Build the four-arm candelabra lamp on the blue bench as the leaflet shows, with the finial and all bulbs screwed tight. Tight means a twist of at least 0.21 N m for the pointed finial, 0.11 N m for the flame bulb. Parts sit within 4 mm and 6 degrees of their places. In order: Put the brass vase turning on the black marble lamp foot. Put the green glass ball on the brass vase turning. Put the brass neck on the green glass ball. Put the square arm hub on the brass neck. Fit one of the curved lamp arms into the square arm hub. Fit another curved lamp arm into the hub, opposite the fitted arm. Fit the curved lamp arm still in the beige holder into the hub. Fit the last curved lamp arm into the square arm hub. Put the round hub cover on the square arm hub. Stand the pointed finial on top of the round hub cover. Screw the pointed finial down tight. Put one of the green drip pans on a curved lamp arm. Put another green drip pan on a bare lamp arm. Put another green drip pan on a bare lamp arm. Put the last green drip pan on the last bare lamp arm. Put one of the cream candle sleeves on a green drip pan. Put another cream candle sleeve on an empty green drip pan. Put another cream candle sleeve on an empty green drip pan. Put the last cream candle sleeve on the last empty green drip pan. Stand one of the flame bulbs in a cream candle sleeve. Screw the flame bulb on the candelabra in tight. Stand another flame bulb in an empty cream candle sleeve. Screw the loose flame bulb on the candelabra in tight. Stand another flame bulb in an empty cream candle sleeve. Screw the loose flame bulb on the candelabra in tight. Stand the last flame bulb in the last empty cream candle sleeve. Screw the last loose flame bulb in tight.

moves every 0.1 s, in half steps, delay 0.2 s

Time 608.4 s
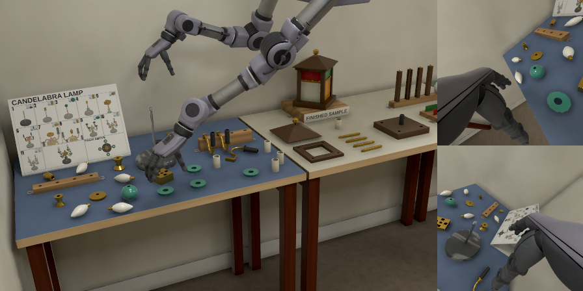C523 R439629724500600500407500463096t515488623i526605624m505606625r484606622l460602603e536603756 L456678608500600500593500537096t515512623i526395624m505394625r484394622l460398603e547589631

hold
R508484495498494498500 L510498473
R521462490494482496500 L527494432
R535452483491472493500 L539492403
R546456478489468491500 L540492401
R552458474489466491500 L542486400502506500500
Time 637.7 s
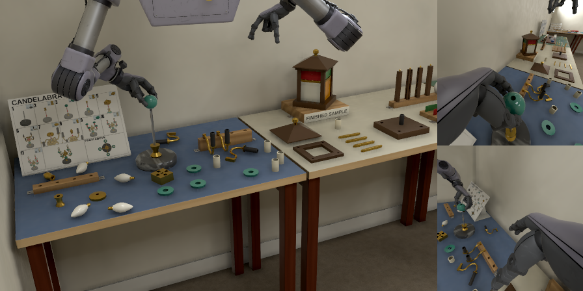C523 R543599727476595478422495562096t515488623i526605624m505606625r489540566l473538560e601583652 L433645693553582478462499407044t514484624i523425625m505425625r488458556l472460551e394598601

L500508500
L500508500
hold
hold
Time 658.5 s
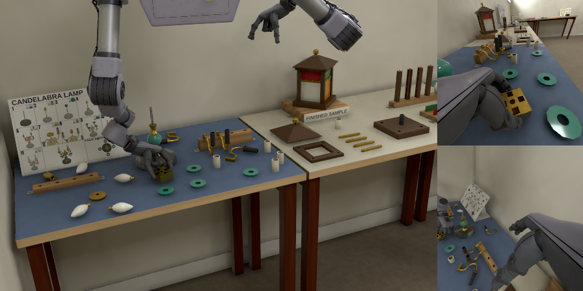C523 R543599727476595478422495562096t515488623i526605624m505606625r489540566l473538560e601583652 L444697655535587465429500430052t514488624i523421625m505421625r488459557l473461553e419604597

L494390527500514498500
L492394533500514498500
L491396539500514498500t503472495r500499499
L491396545500514500500
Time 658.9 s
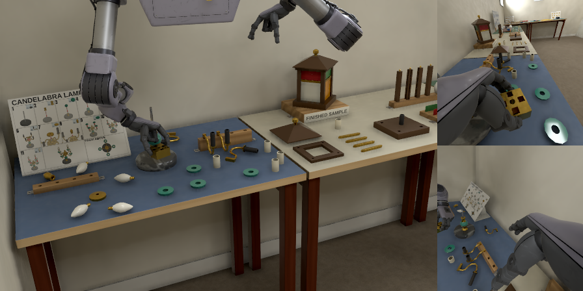C523 R543599727476595478422495562096t515488623i526605624m505606625r489540566l473538560e601583652 L442674660532587462423500436052t514488624i523421625m505421625r488458556l472460551e415600592

L490398551498514500500
L488402553498514498500
L485402559498516498500
L485408563500516498500
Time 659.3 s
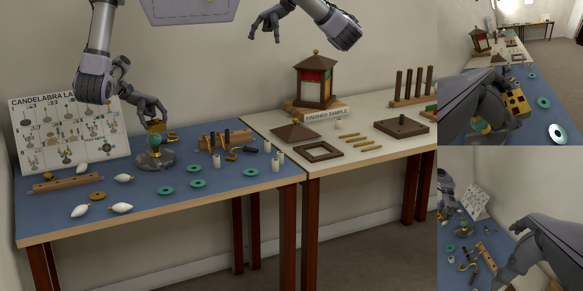C523 R543599727476595478422495562096t515488623i526605624m505606625r489540566l473538560e601583652 L440653670527587459417500444052t514488624i523421625m505421625r488457556l472460551e408602598

L485414571500514500500
L482426576498514500500
L482462576498514498500
L483520567500514498500
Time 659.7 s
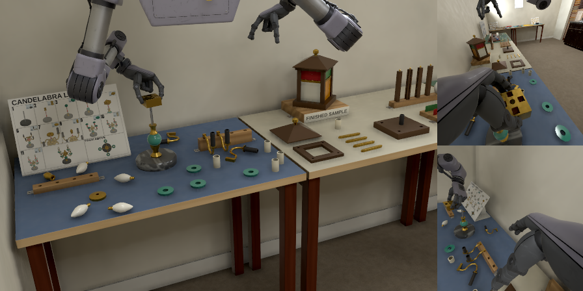C523 R543599727476595478422495562096t515488623i526605624m505606625r489540566l473538560e601583652 L436635683523587456411500454052t514488624i523421625m505421625r488457556l472460551e399605616

L493548543500512500500
L499530518
hold
L498500498500500500500
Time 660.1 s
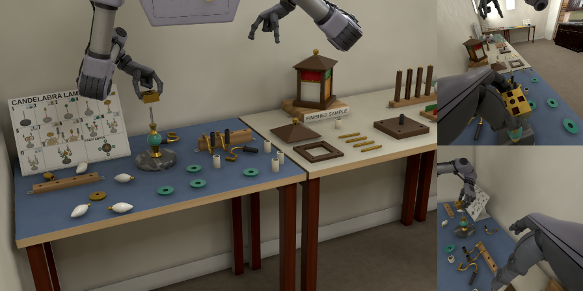C523 R543599727476595478422495562096t515488623i526605624m505606625r489540566l473538560e601583652 L434640693520587454408500461052t514488624i523421625m505421625r488457556l472460551e404608629

hold
Lt504472495l500499500
L500508500
L500526500502498502500
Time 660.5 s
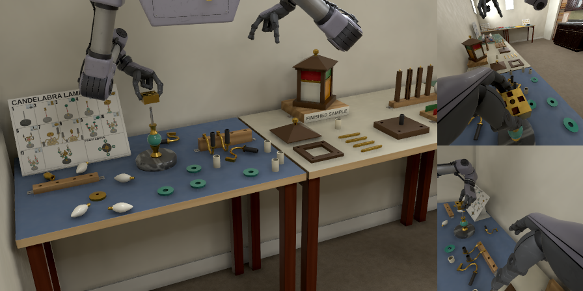C523 R543599727476595478422495562096t515488623i526605624m505606625r489540566l473538560e601583652 L434640693520587454408500461052t514488624i523421625m505421625r488457556l472460551e404608628

L502532500
L502520500
L500508502
L498504502
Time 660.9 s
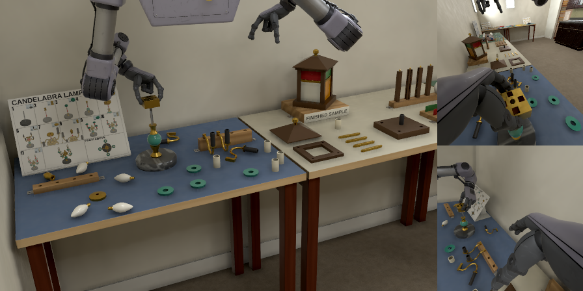C523 R543599727476595478422495562096t515488623i526605624m505606625r489540566l473538560e601583652 L434645693519587455408500460052t515488625i523421625m505421625r488457556l472459551e407609628

L500506500
L500508500
L500508500
L500508502
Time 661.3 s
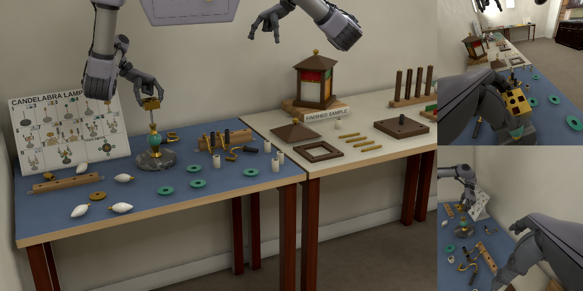C523 R543599727476595478422495562096t515488623i526605624m505606625r489540566l473538560e601583652 L434647693519587455408500460052t515488625i523421625m505421625r488457556l472459551e407609628

L500508502
L500508500
L500506500
hold
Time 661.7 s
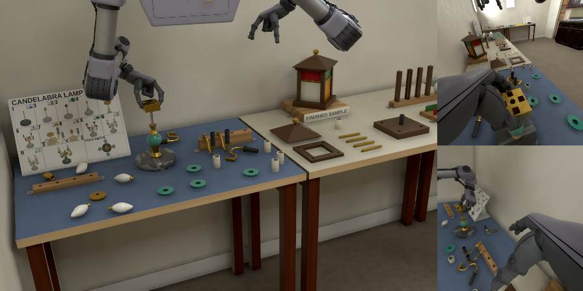C523 R543599727476595478422495562096t515488623i526605624m505606625r489540566l473538560e601583652 L434648693519587455408500460052t515488625i523421625m505421625r488457556l472459551e408609628

hold
hold
L500524500
L500548500500502500500
L502560500
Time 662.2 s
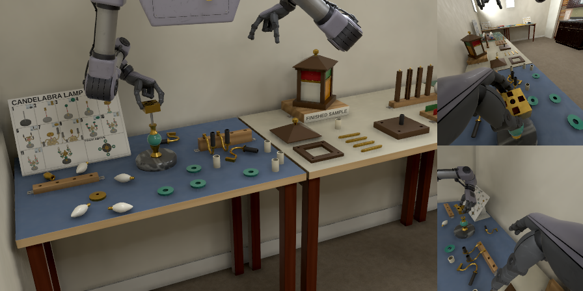C523 R543599727476595478422495562096t515488623i526605624m505606625r489540566l473538560e601583652 L434649693519587455408500460052t515488625i523421625m505421625r488457556l472459551e409609628

L500556502502502500500
L500542500
L500526500
hold
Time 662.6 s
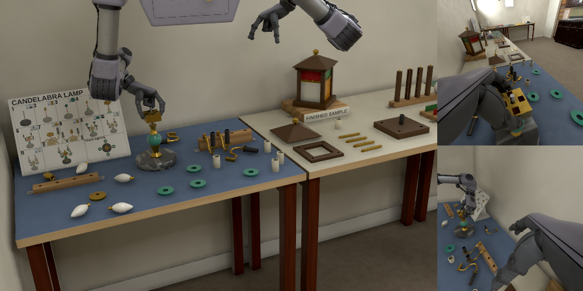C523 R543599727476595478422495562096t515488623i526605624m505606625r489540566l473538560e601583652 L434661693519587455408500462052t515489625i523421625m505421625r488457556l472459551e412610630

L500502502
Lt501472495i499513498
L500500500
Rt500502501i500499501m500498500 L500502500t500479497i499510499m500510498
Rt500505501i500495501m500495500 Lt500493500i500503500m500504500
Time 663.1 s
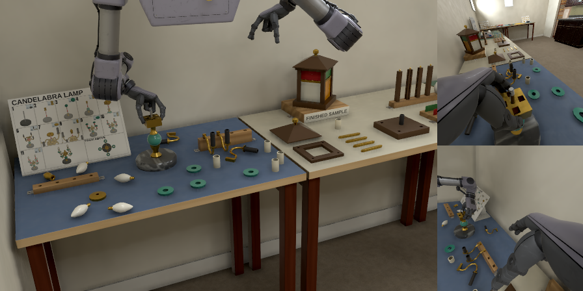C523 R543599727476595478422495562096t515488623i526605624m505606625r489540566l473538560e601583652 L434663693519587455408500462052t515489625i523421625m505421625r488457556l472459551e413610630

Rt500508501i499492501m500492500 L500502500500502500500t501500500i500499500m500499500
Rt500510501i499491500m500490500 L500502500500500500500t501501500
Rt500510500i500495499m500489500 Li500499500m500499500
Rt500510500i500497498m500489500 Lt499500500i500499500m500499500
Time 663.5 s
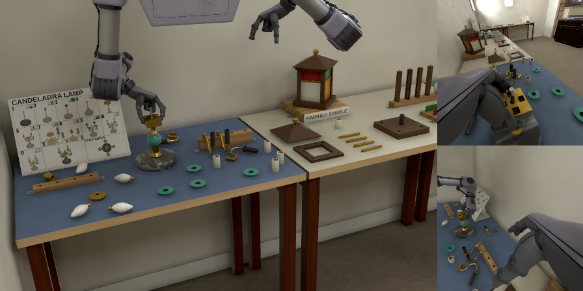C523 R543599727476595478422495562088t515494624i525596627m505600625r489540566l473538560e601583652 L434663693519587455407500462055t516490625i523420626m505420626r488457556l472459551e413610630

Rt500511500i500496499m500489500 L498492502t500502500i500497500m500497500
Rt500511500i499493500m500489500 L493456513502496500500t499506500i501493500m500493500r500501503l500501502
Rt500511500i499490500m500489500 L486414525504492502500t500508500i501491500m500490500r500502506l501502505
Rt500511500i499489500m500489500 L477396534506488504500t499506500i501493500r500502508l501503506
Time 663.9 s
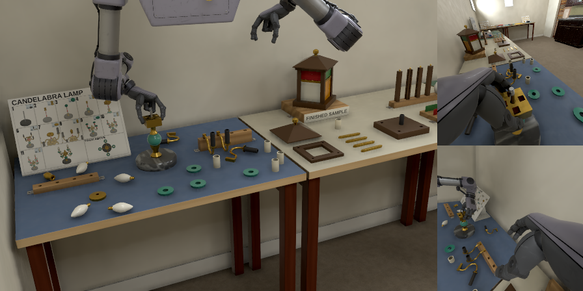C523 R543599727476595478422495562066t515507624i524590626m505586625r489540566l473538560e601583652 L434662694519587455408500461059t516492625i524418626m505418626r488457556l472459551e411610630

Rt500503500i499490500m500495500 L471396538506484502500t500502500l500502505
Rt500502500i500496500m500496500 L469398542508480501500r500501504l500501504
Rt500502500i500495500m500499500 L467398545508480501500
Rt500504499i500497499m500497499r500500499l500500499 L465396545508480501500r500500502
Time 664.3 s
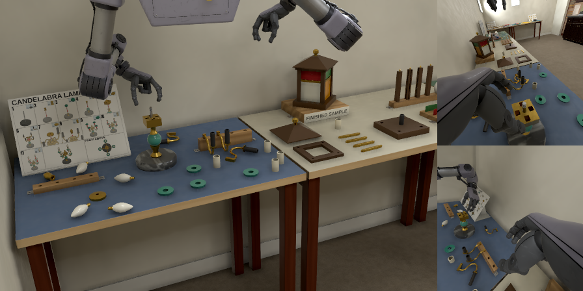C523 R543599727476595478422495562044t515517625i523577626m505575625r489540566l473538560e601583652 L429641701521590461412501453074t515498625i524409626m505409626r489460564l473463558e397606631

Rt501514497i499492498m500492498r500500497l500500498 L465398545508480501500
Rt500501500i500499500m500500501r500500499l500499500 L465398547508480501500
Rm500502501r500500501l500500501 L465400547508480501500
Rl500500501 L465402545508482501500
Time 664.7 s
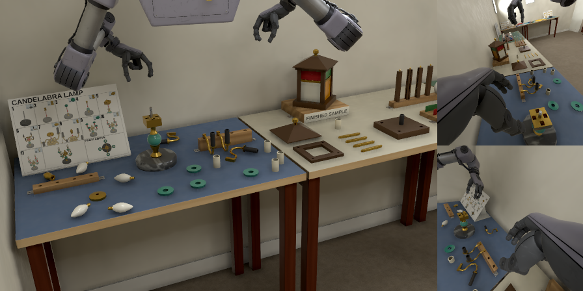C523 R543599727476594478422495562030t516525623i523571624m505569624r489540565l473538558e601583652 L422620711524593471420502441074t515498625i524409626m505409626r489460566l473463559e378596636

Rm500502500 L469408541508482501500
L480438528506488502500
hold
hold
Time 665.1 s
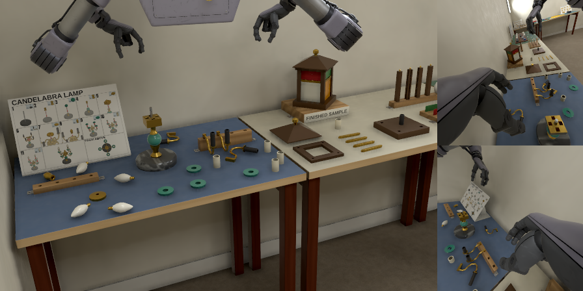C523 R543599727476595478422495562038t515520624i523574625m505573625r489540566l473537560e601583652 L415600720526594479428505431074t515498625i524409626m505409626r489460566l473463559e364583641

hold
hold
L500500500 B499500504
B498500511
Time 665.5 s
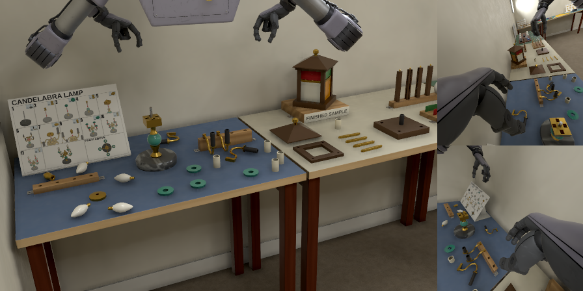C523 R543599727476595478422495562038t515520624i523574625m505574625r489540566l473537560e601583652 L415599721526595480428505431074t515498625i524409626m505409626r489460566l473463559e364583641

B496499519
B494499527
B493499534
B492499542
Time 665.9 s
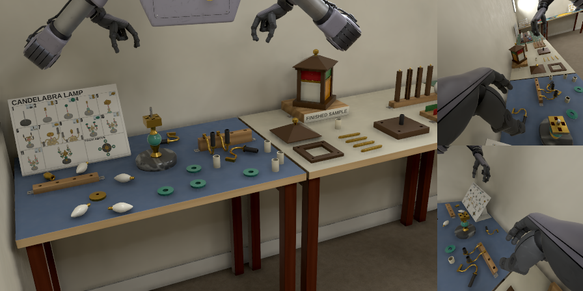C523 R539599728477595477419495559038t515520624i523574625m505574625r489540566l473537560e600583657 L411599717527595481431505428074t515498625i524409626m505409626r489460566l473463559e363583633

B490498549
B488498554
B487497562
B486497567
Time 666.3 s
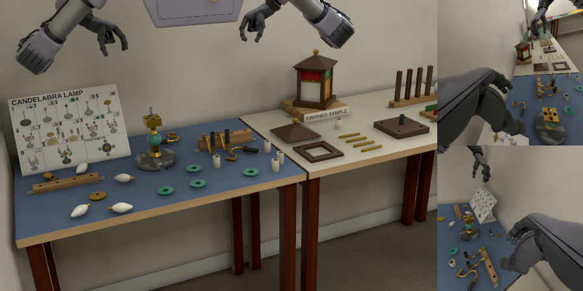C523 R526599731480595474413495548038t515520624i523574625m505574625r489540566l473537560e595583668 L401599703529595485441505420074t515498625i524409626m505409626r489460566l473463559e364583613

B486497571
B485497574
B484496580
B483496581
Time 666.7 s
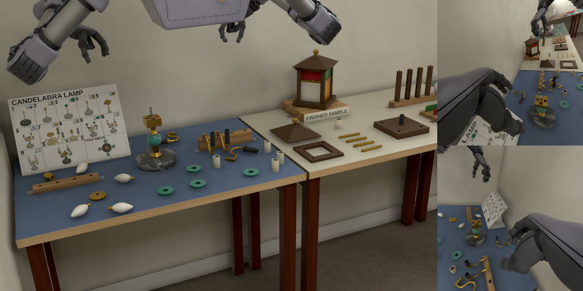C523 R506599731486595470405495530038t515520624i523574625m505574625r489540566l473537560e586583685 L389599679531595491458505409074t515498625i524409626m505409626r489460566l473463559e371583582

B483496585
B482497587
B482497588
B482496586
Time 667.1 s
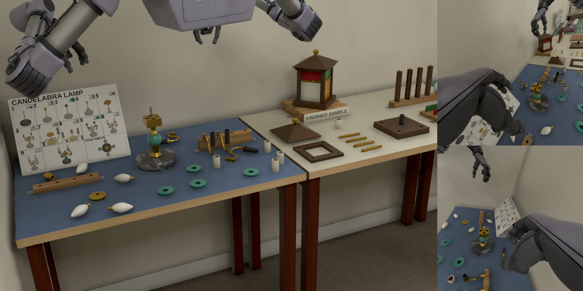C523 R482599727494594468400495506038t515520624i523574625m505574625r489540566l473537560e570584701 L381599648533595499481505402074t515498625i524409626m505409626r489460566l473463559e387583549

B483496586
B483496584
B483496583
B483496580
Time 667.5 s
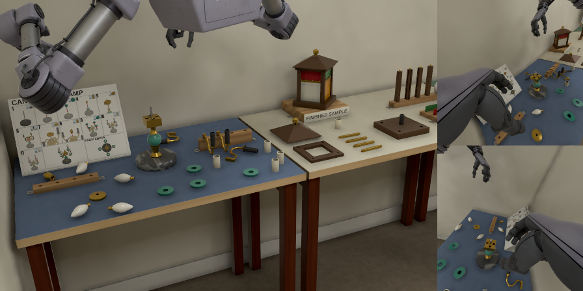C523 R460599716502594467402495481038t515520624i523574625m505574625r489540566l473537560e551584713 L381599615532595507506505400074t515498625i524409626m505409626r489460566l473463559e411583521

B485497574
B486497572
B487498566
B488498559
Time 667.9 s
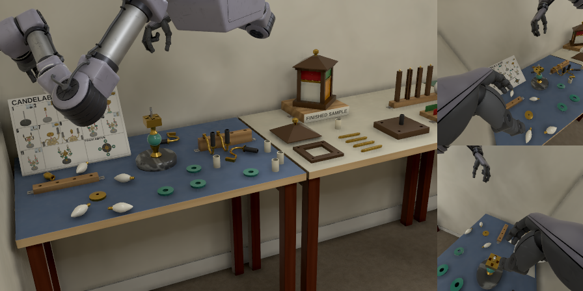C523 R441599701509595469409495459038t515520624i523574625m505574625r489540566l473537560e532583719 L388599585529595514529505404074t515498625i524409626m505409626r489460566l473463559e438583500

B489498553
B490498548
B491498541
B493499533
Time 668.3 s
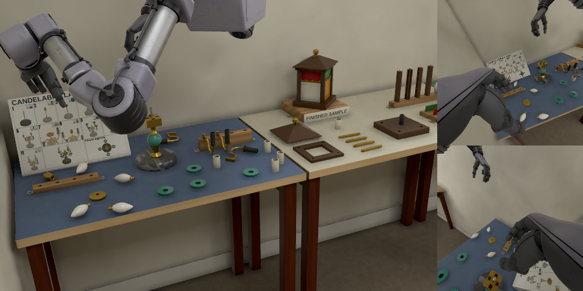C523 R430599688514595471417495444038t515520624i523574625m505574625r489540566l473537560e517583721 L397599564527595519545505411074t515498625i524409626m505409626r489460566l473463559e460583490

B495499525
B497500518
B498500510
hold
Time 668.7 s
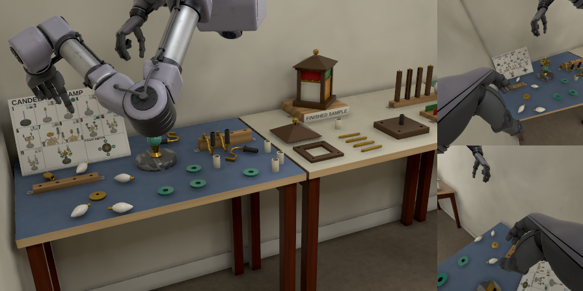C523 R425599680517595472423495437038t515520624i523574625m505574625r489540566l473537560e510583721 L404599554525595521552505415074t515498625i524409626m505409626r489460566l473463559e472583486

hold
hold
hold
hold
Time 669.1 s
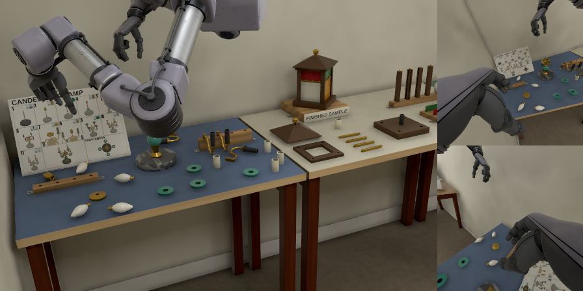C523 R425599679517595472423495436038t515520624i523574625m505574625r489540566l473537560e509583721 L405599553525595521553505416074t515498625i524409626m505409626r489460566l473463559e473583486

R500504500 L500504500
R500516500e500516500 L500516500e500516500
R500532500e500534500 L500532500e500532500
R500546500e500546498 L500546500e500546502
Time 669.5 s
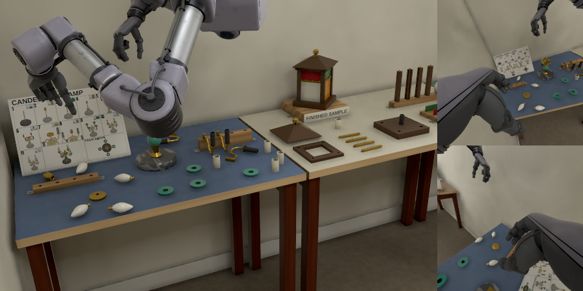C523 R425601679517595472423495436038t515520624i523574625m505574625r489540566l473537560e510585721 L405601552525595521553505416074t515498625i524409626m505409626r489460566l473463559e473584486

R500552500e502550496 L500552500e502550504
R500552500e502550496 L500552500e504550504
R500544500e500544500 L500544500e500544500
R500530500e497536508 L500530500e496536494
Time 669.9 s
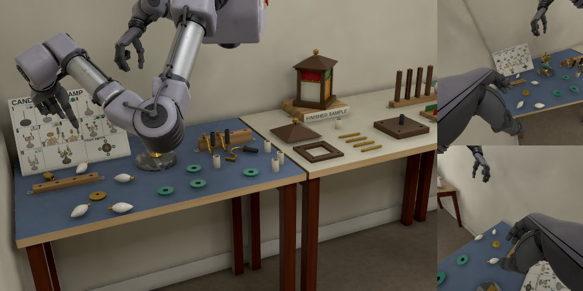C523 R425611679517594472423495436038t515520624i523574625m505574625r489540566l473537560e510595720 L405611552525595521553505416074t515498625i524409626m505409626r489460566l473463559e473594487

R500512500 L500512500
hold
hold
hold
